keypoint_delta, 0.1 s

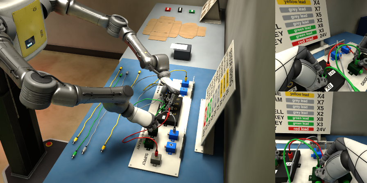R 73 862 976, 34 85 40, 82 -7 -56, 0, tips 17 40 134, 18 62 136, 7 49 68, -11 46 60. L 139 861 1106, -29 84 -45, -82 2 56, 0, tips 17 -39 135, 18 -60 137, 7 -48 68, -11 -46 60. Base. Camera 926, 0 57 82, 100 -1 0

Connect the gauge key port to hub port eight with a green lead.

R502505500498500500498500500t503529487i505470486m500500500r500500500 L500505499499500502499501502t504468487i505532484m500500501r500500500 B500500500
